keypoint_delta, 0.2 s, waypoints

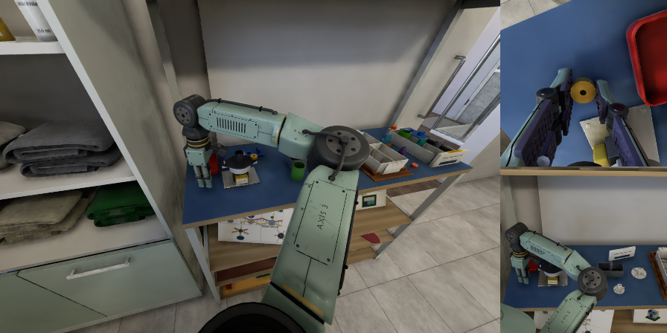R -152 415 444, 0 100 0, 11 0 99, 23. Camera 451, 0 63 78, 100 0 0

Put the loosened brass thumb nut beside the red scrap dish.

R500518500497500506503500494
